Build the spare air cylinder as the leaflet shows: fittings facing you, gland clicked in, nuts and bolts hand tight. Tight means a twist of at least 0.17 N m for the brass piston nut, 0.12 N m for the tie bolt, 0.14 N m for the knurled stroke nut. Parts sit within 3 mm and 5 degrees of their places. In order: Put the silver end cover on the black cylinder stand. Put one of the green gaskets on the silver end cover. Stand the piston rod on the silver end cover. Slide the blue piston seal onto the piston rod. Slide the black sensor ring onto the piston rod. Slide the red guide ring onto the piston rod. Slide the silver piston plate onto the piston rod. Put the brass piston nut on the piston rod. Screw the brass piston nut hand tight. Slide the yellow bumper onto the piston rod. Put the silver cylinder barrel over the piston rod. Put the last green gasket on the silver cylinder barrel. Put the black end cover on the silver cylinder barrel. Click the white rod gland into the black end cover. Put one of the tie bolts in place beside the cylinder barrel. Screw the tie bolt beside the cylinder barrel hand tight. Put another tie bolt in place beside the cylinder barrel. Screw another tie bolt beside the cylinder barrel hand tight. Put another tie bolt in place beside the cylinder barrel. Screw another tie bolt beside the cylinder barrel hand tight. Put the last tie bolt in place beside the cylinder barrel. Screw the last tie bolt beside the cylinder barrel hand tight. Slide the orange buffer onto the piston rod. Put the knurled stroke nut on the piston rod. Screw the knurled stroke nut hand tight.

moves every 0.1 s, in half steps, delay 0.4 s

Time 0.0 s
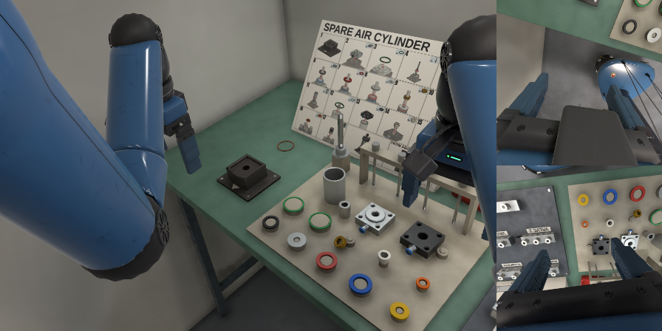C538 R552609345500600500427500568094e541566267 L449609396500600500573500431094e454576321

hold
L509500493502500498500
L521500481504500497500
L540498466507500495500
L556498453509500491500
L567500444511500490500
L570500439511500490500
L572498439510500488500
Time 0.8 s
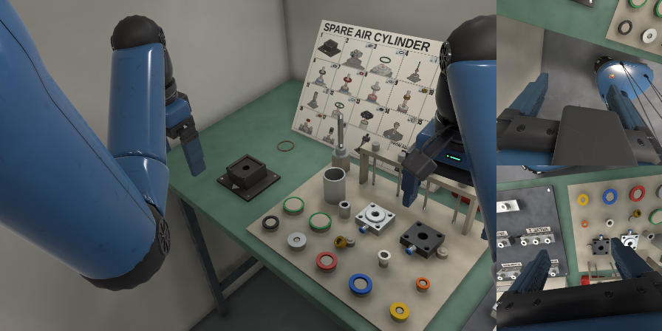C538 R552609345500600500427500568094e541566267 L454609392502600503573500432094e455577315

L572498439512500488500
L568500442512500488500
L567500444510500488500
L554500456507500491500
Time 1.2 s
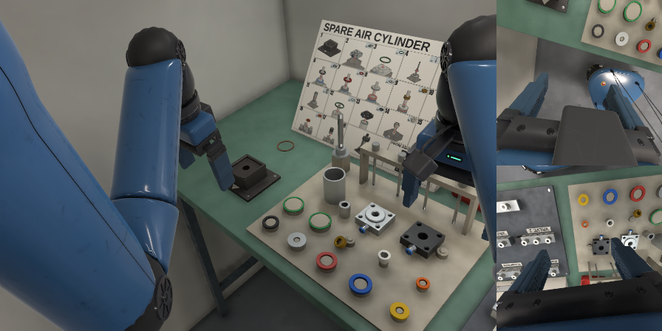C538 R552609345500600500427500568094e541566267 L469609379510599511573500432094e456580299

L538500468505502493500
L520500483
L507500495502500498500
hold
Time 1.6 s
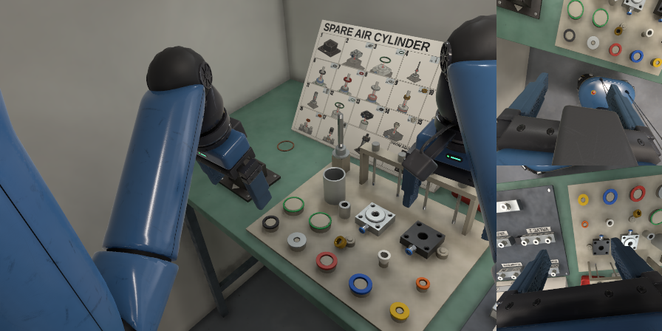C538 R552609345500600500427500568094e541566267 L483609367517597519573501432094e453580284

L500500500
hold
B500502500
B502508501
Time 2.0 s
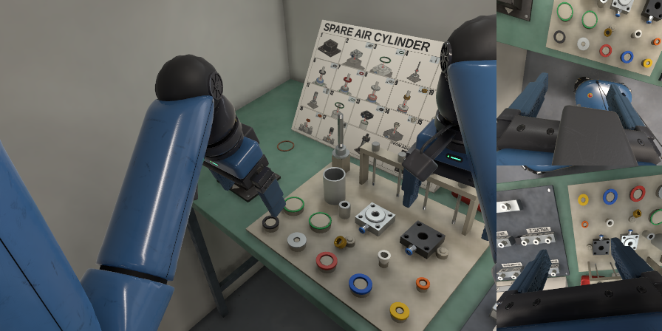C538 R552609345500600500427500568094e541566267 L485609365519596520573500432094e452580281

B504517501
B505526502
B506534502
B508541503
B509547503
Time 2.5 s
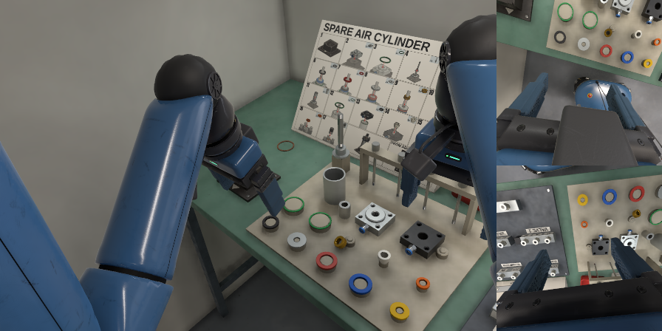C538 R551609346500600500427500568094e539566270 L484609366518596521573501432094e450580284

B510551504
B511556504
B511559504
B511561504
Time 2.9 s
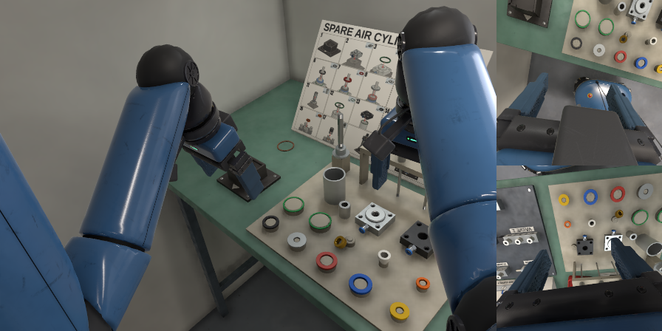C538 R540609360500600500426500568094e528566285 L473609380518596521574500432094e439580298

B512562504
B512561504
B512559504
B511556504
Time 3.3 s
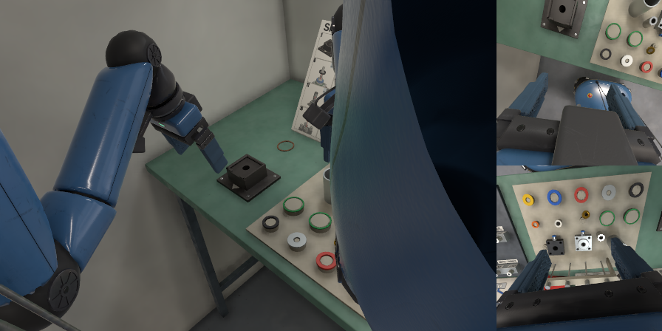C538 R526609379500600500426500567094e516566301 L459609398518596521574500433094e428580314

B510553504
B509548504
B508541503
B507534502
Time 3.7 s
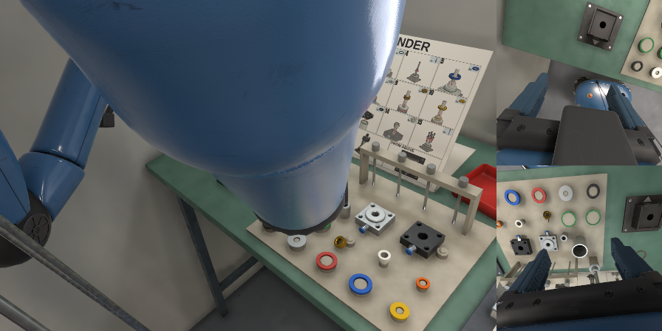C538 R506609405500600500425500566094e496566329 L438609423518596521575500434094e407580340

B505527502
B503519501
B502510501
hold
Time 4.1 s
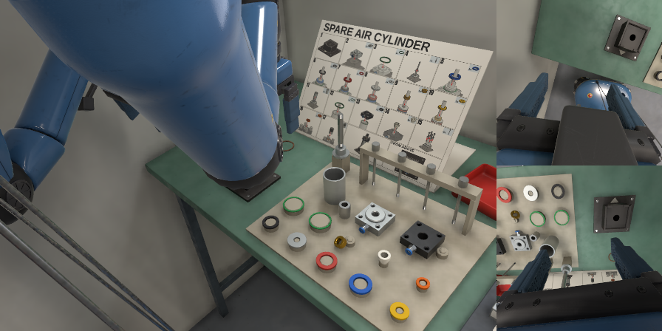C538 R493609420500600500424500565094e486566341 L426609437518596521576500435094e397580352

hold
hold
hold
hold
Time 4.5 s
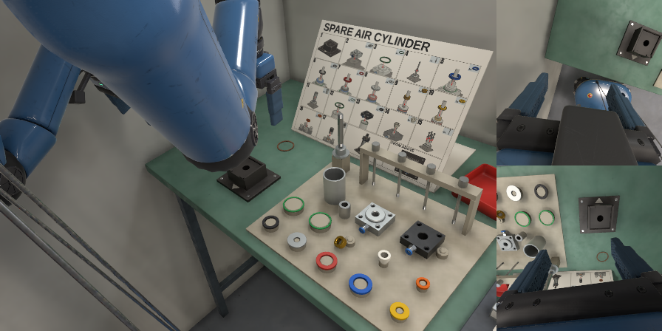C538 R487609427500600500424500565094e480566349 L419609445518596521576500435094e391580359

hold
R513508491500500500471 L514504495502502498500
R532518479500502500500 L532508483502506498500
R553530463500504500500 L549512471504512496500
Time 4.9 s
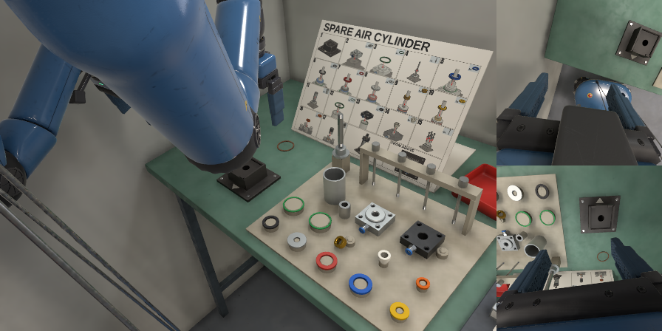C538 R488609426500600500424500565094e480566348 L420609444518596521576500435094e391580359

R566538453500504500500 L559518464507516491500
R575546448500506500500 L556524458507518489500
R579548446500506500500 L548528455507522489500
R579548444500506500500 L538528454509522489500
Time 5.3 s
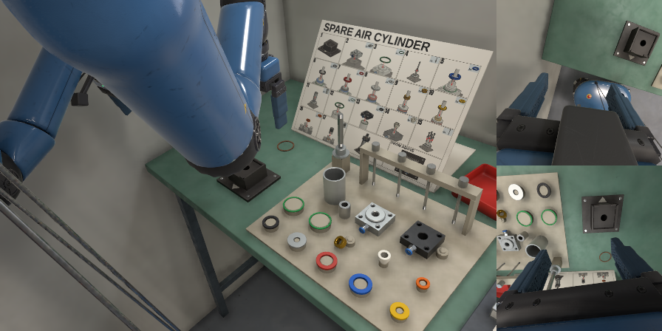C538 R492612424500600500424500566086e483568345 L424610442520596521574500433094e389579356

R581548444500506498500 L532528453509522487500
R581548446500508498500 L524528453509524487500
R581550444500508498500 L520528456509522489500
R581548444500506500500 L514522462507518489500
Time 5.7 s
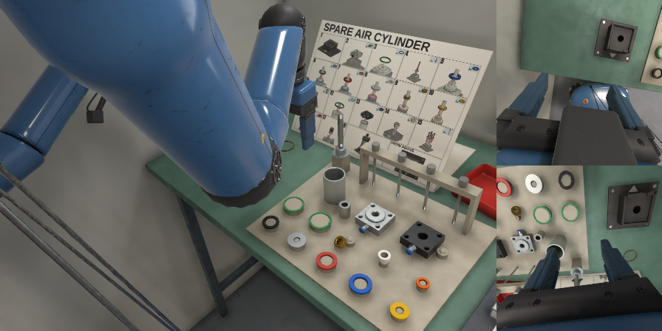C538 R509622412499600500427500569065e487572335 L436616432530593523563499422094e383577348

R579550446500506500500 L509516471505514491500
R568554455500506498500 L505508485504508496500
R551558465500506498500
R530550481 L500500500
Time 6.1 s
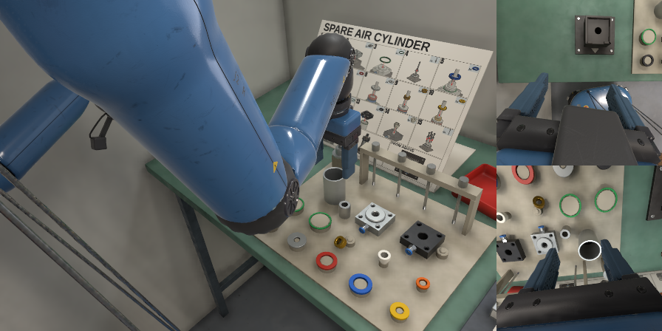C538 R527633400500600500431500572065e491574328 L441622423541588523549500413094e377573339

R511538493
R502520500
hold
hold
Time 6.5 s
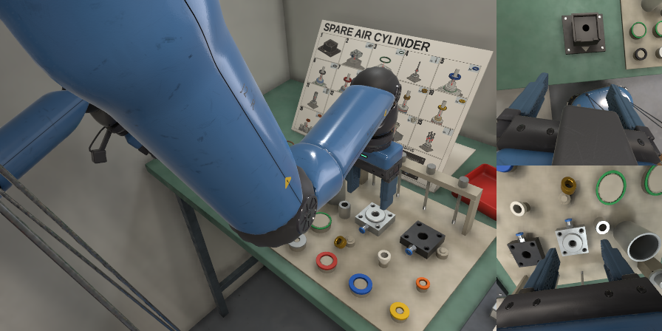C538 R540645390500600500434500575065e495574326 L442624420545587523545500411094e375572337

R498498500500502500500
hold
R500500500
R500502500
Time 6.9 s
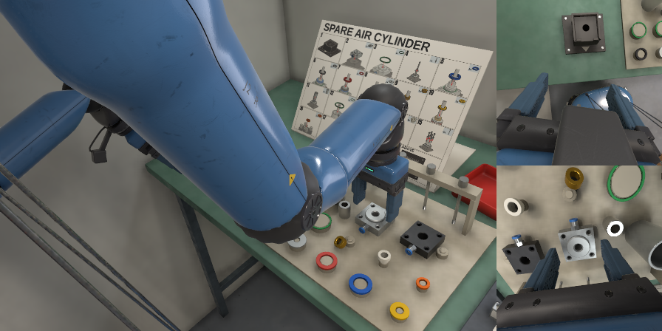C538 R541649390500600500434500575065e495574326 L442624420545587522545500411094e375572337

R502514498
R502526498 L500500500
R502532498
R500528500
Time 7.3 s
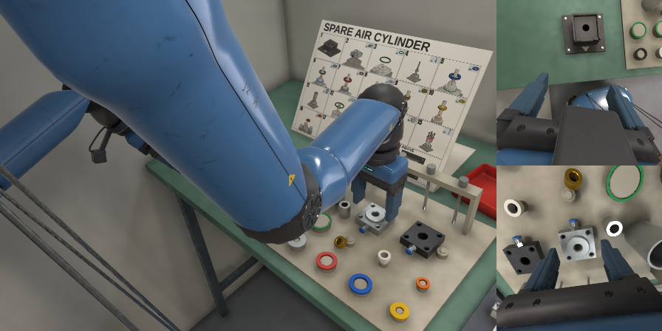C538 R541649390500600500435500576065e495574326 L442624420545587522545500411094e375572337

R500516500
R500504500
hold
R500500500502500500460
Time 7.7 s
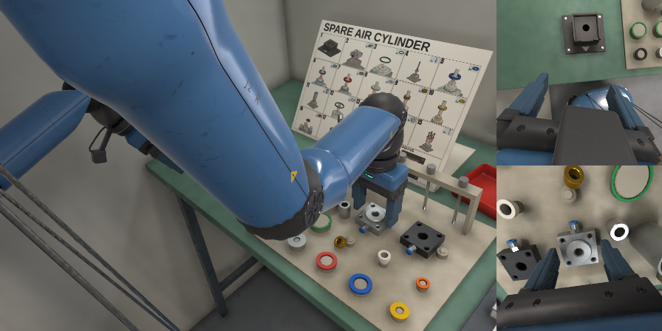C538 R541655390500600500435500576065e496573328 L442624420545587522545500411094e375573337

R500500500502500500460
R500500500500500500460
hold
R500498500500500500460
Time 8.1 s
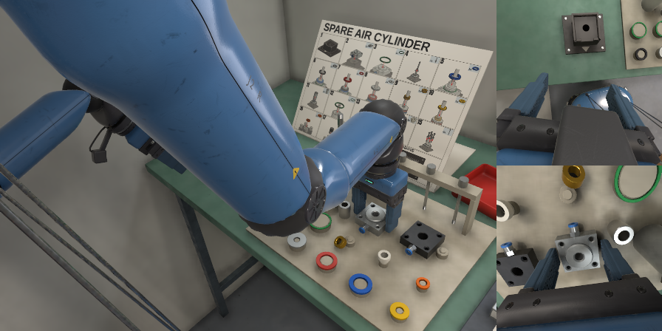C538 R541656390500600500435500576065e496573328 L442624420545587522545500411094e375573337

R500498500500500500490
R500496500500500500490
R500480500500500500490
R500458498
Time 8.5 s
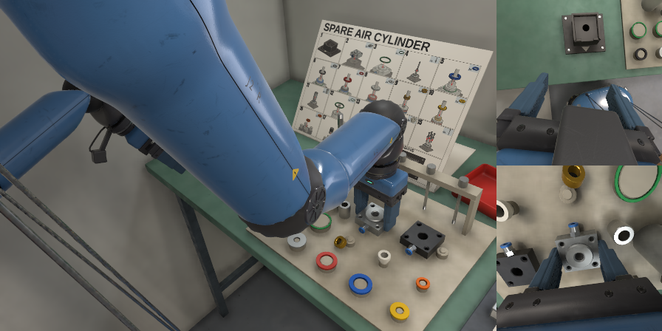C538 R541656390500600500435500576056e496573328 L442624420545587522545500411094e375573337

R500430500
R496412502
R479418514
R457438528
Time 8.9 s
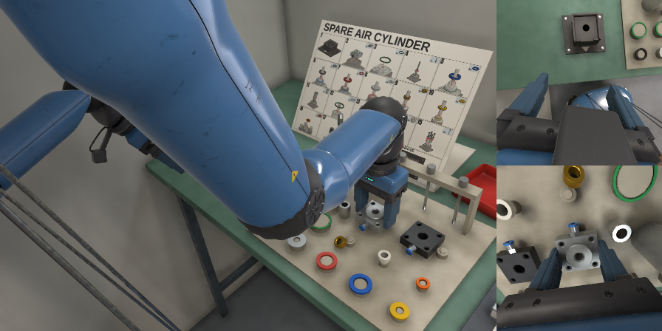C538 R541652390500600501435500576055e495574326 L442624420545587522545500411094e375573337

R432468545498498500500
R415492558
R408502563500498500500
R408502565
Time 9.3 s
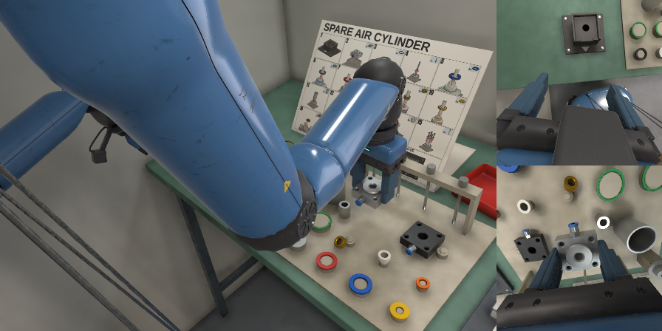C538 R536635393500600501435500576055e493575325 L442624420545587522545500411094e375573337

R408502563
R407504561500498502500
R410502563
R410502565
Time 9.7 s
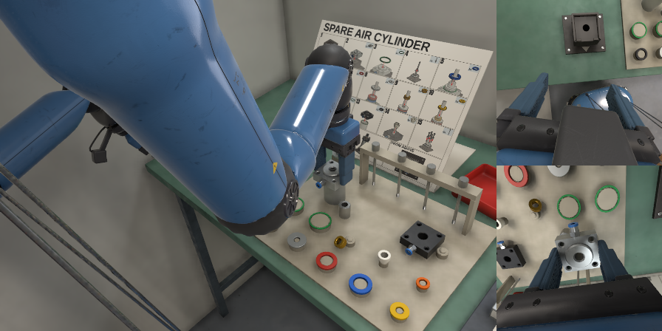C538 R517635406501600500434501575055e488573332 L442624420545587522545500411094e375573337

R408508563502498500500
R409514561
R419522556
R430528549
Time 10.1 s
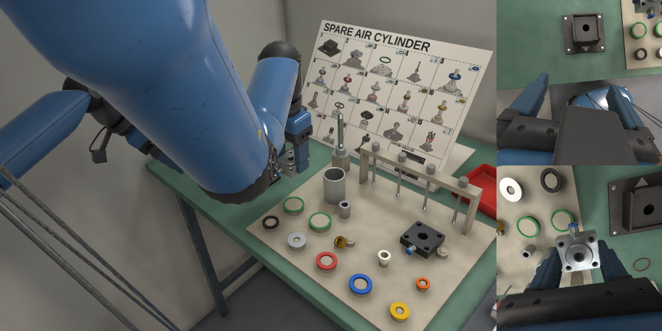C538 R497636420500600499433501575055e483569342 L442624420545587523545500411094e375572337

R451526535
R470518521
R487510509
R496502502
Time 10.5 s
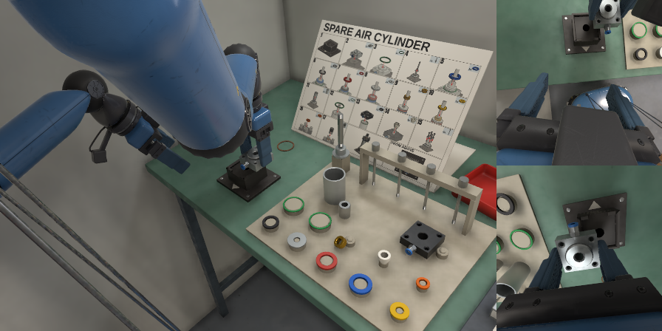C538 R479641433501600500433501574055e477560356 L442624420545587522545500411094e375572337

hold
hold
R500506502
R500514504498500502500
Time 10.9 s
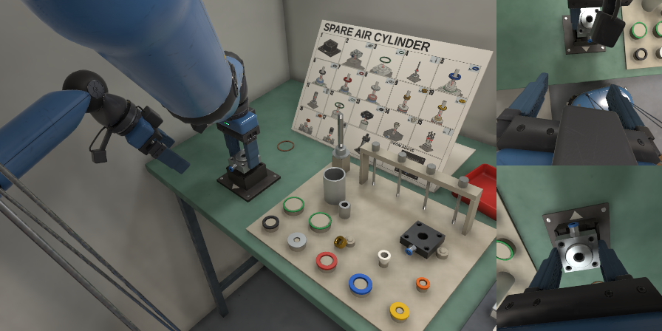C538 R475644436500600500433500574055e475556361 L442624420545587522545500411094e375572337

R500514502
R500512500
hold
hold
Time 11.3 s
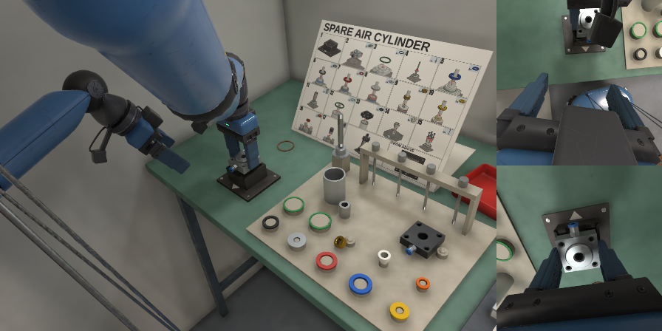C538 R475646436500600500433500574055e476554364 L442624420545587522545500411094e375572337

hold
hold
R500500500500500500514
R500500500500500500510
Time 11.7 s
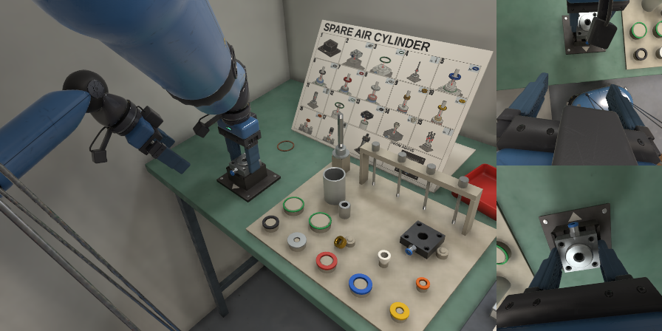C538 R475648436499600500433500574055e476552365 L442624420545587522545500411094e375573337

hold
hold
R500498498
R500484500
R500464500
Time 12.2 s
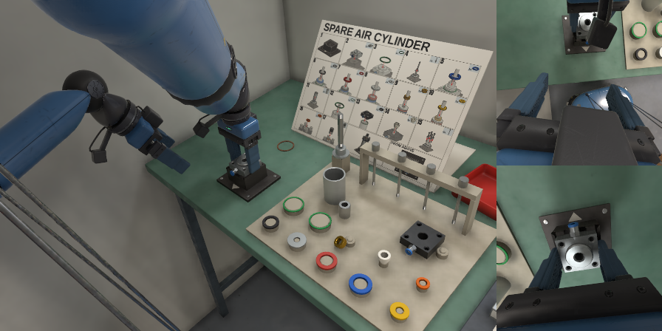C538 R475647436499600500433500574065e476552365 L442624420545587522545500411094e375572337

R506444495500502500500
R513436485500508500496
R529468463500530500500
R545510445500554500500
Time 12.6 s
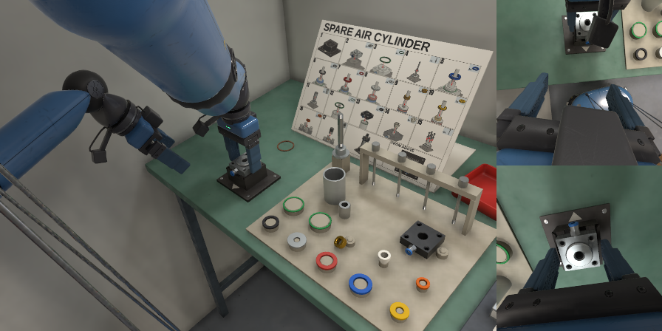C538 R475645436499600500433500574065e476555362 L442624420545587522545500411094e375572337

R552528439498564500506
R554528438500568500500
R554532438500568498500
R552536437498564498500
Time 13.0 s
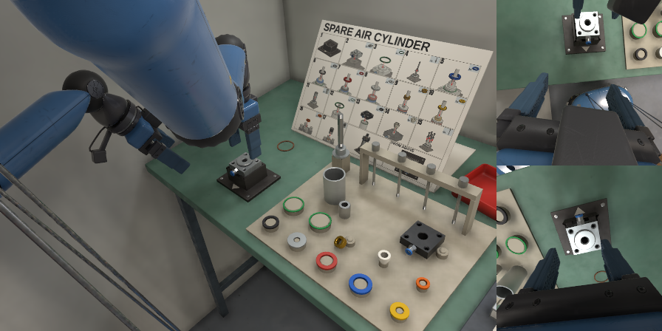C538 R479636431499600500445500584065e478565350 L442624420545587522545500411094e375573337

R550538439500552500500
R547538443500540500500
R536530458500528500500
R524522474500516500500
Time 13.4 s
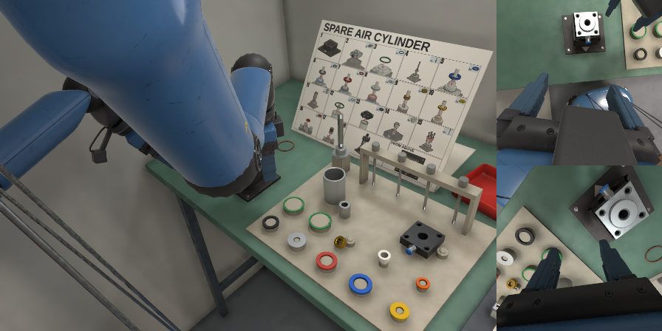C538 R491643417500600500493500600061e481572338 L442624420545587522545500411094e375573337

R511510489
R504504496500502498500
hold
hold
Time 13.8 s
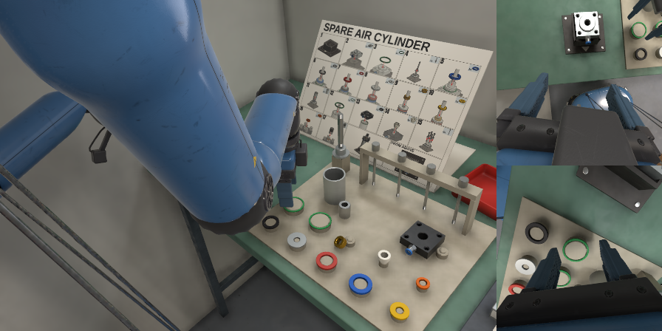C538 R500650407499600500521500598061e483575330 L442624420545587522545500411094e375572337

R498506498
R498514498498500500500
R498518498
R498516500500500500481
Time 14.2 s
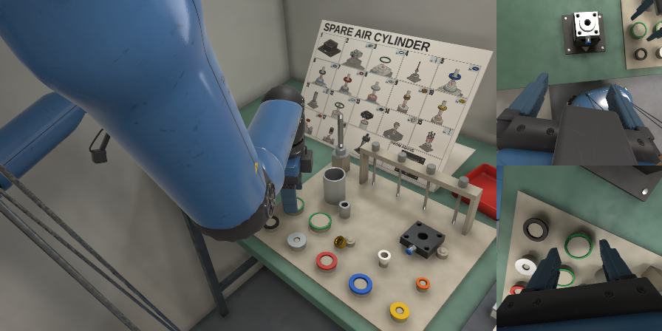C538 R501651406500600500523500597061e483575329 L442624420545587522545500411094e375572337

hold
hold
hold
R502500500
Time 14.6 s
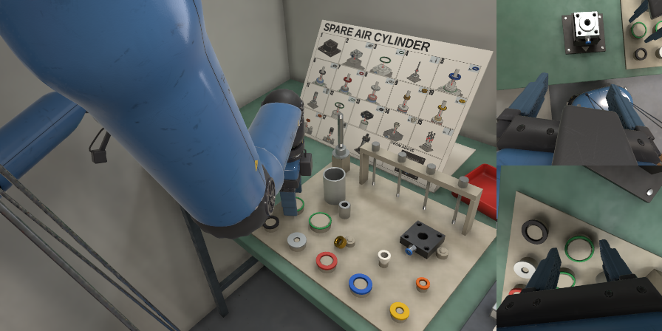C538 R501654405500600499523501597061e483574330 L442624420545587522545500411094e375572337

hold
R500496500
R498478502500500500496
R493460509500498500500
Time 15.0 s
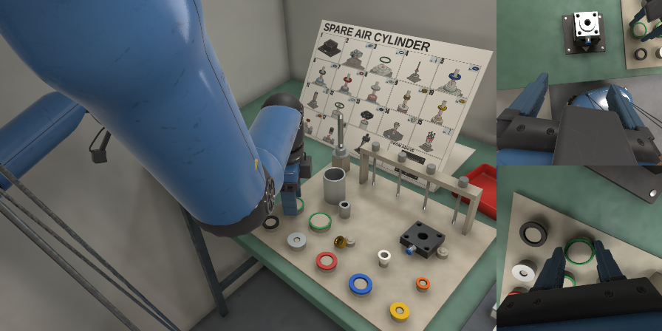C538 R501655405500600500523500597046e483574331 L442624420545587522545500411094e375572337

R469452535500492500500
R446452564500484500500
R432452581498480500500
R428456585498478500500
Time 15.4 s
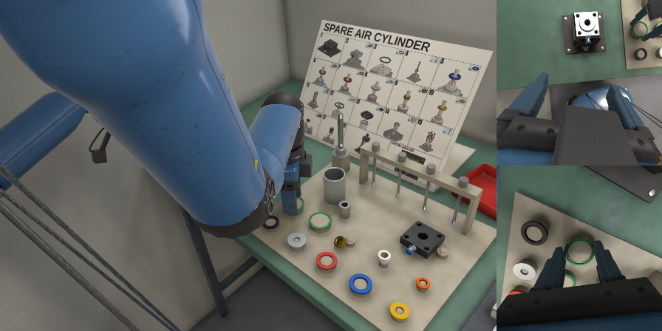C538 R500652406500600500523500597046e483575330 L442624420545587522545500411094e375573337

R430474583500480500500
R435494577502484502500
R449506559502490502500
R467508537500494502500
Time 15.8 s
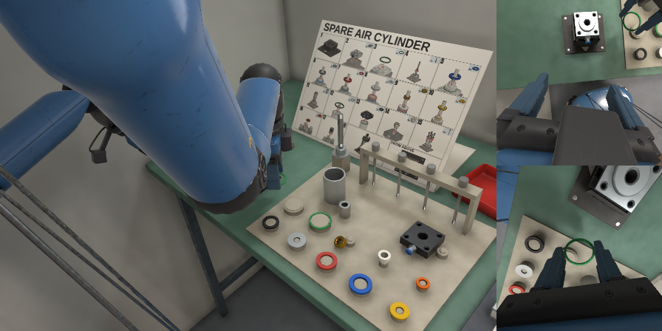C538 R489642420500600499511501599046e480568344 L442624420545587523545500411094e375572337

R486506517
R497502506502500500500
hold
hold
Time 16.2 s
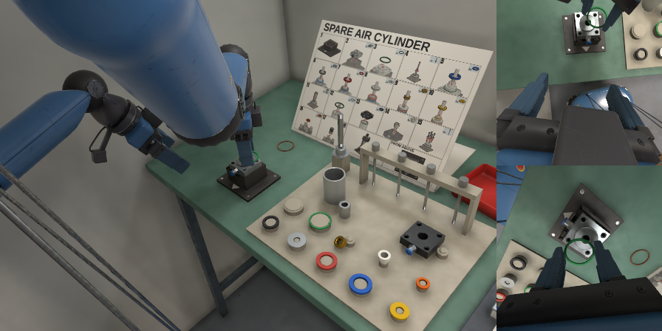C538 R476641435500600499500501600046e476557360 L442624420545587522545500411094e375572337

hold
hold
R500510498
R500518496
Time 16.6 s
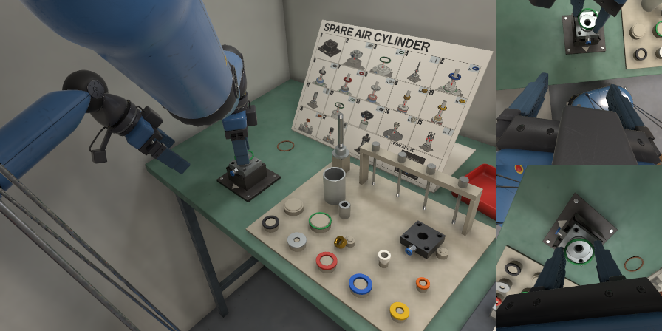C538 R475641436500600500500500600046e475556361 L442624420545587522545500411094e375572337

R500518498
R500516500
R500510498
hold
